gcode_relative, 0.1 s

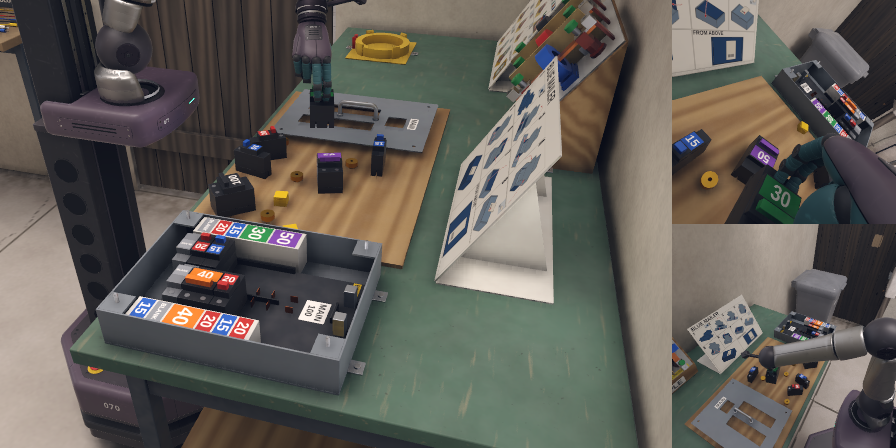R 495 28 168, 1 0 -100, 33 -94 1, 36, tips 15 21 124, 23 72 125, 6 72 125, -10 42 56, -22 42 51. Base. Camera 850 -1145 672, -22 80 -56, 96 27 1

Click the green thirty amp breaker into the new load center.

G91 G1 X0.0 Y-1.1 Z0.0 A0.0 B0.0 C0.0 S21.8
M100 (base) 0.0 -21.0 0.1
